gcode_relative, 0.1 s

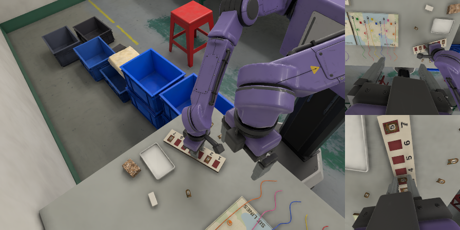R 592 -29 31, 0 0 -100, -90 -44 0, 26. L 585 148 310, 0 0 -100, 0 -100 0, 94. Camera 785 286 770, -21 -55 -81, -87 48 -10

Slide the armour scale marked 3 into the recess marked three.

T1 G91 G1 X-0.5 Y0.7 Z-1.8 A-0.1 B0.1 C0.0 S24.8
